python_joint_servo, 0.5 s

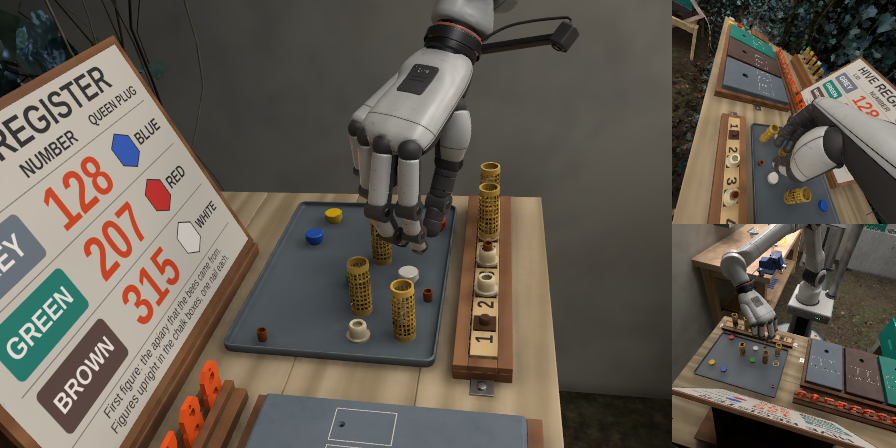R joints 28 21 93 18 87 -131, 601 -113 102, 3 7 -100, 46 88 8, 17, tips 21 48 177, 34 86 178, 9 86 177, -14 57 94, -31 55 84. Torso joints 431. Camera 479 542 498, 28 -82 -50, -96 -27 -9
arm.servo_j([0.487, 0.360, 1.618, 0.322, 1.516, -2.290])
arm.gripper.move(0.017)
arm.move_thumb(0.021, 0.048, 0.177)
arm.move_index(0.034, 0.086, 0.178)
arm.move_middle(0.009, 0.086, 0.177)
arm.move_ring(-0.014, 0.057, 0.094)
arm.move_little(-0.031, 0.055, 0.084)
torso.move(0.431)

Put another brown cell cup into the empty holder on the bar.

arm.servo_j([0.487, 0.388, 1.604, 0.317, 1.533, -2.325])
arm.move_thumb(0.021, 0.047, 0.177)
arm.move_middle(0.009, 0.086, 0.178)
arm.move_little(-0.030, 0.055, 0.084)
